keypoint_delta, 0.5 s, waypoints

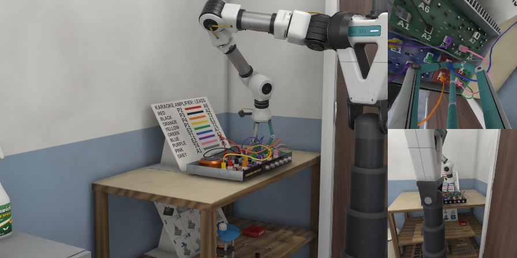R 280 443 2367, 3 96 29, 57 -26 78, 3, tips 0 -15 197, 5 2 200, -2 2 200. Base. Camera 1345, 0 15 99, 100 0 0

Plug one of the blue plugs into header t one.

R497504502490507478517495515t500520493i469483483m530482482 B500500500
